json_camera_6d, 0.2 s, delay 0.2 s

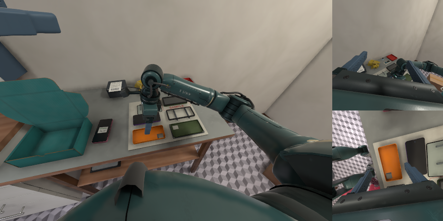R -85 50 474, -21 74 64, -22 -67 70, 91. L -205 -138 150, 42 -53 73, 87 45 -17, 110. Base. Head -13 45. Camera 490, 0 -71 -70
{"right": {"position": [-0.085, 0.050, 0.474], "rotation": [-0.952, -0.005, -0.305, -0.222, -0.674, 0.705], "gripper": 0.091}, "left": {"position": [-0.205, -0.138, 0.150], "rotation": [0.239, -0.715, -0.657, 0.874, 0.453, -0.174], "gripper": 0.110}, "base": [0.000, 0.000, 0.000], "head": [-0.229, 0.780]}

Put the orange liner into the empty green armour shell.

{"right": {"position": [-0.094, 0.080, 0.503], "rotation": [-0.956, 0.021, -0.294, -0.230, -0.675, 0.701], "gripper": 0.091}, "left": {"position": [-0.205, -0.138, 0.150], "rotation": [0.240, -0.715, -0.657, 0.874, 0.453, -0.174], "gripper": 0.110}, "base": [0.000, 0.000, 0.000], "head": [-0.229, 0.780]}
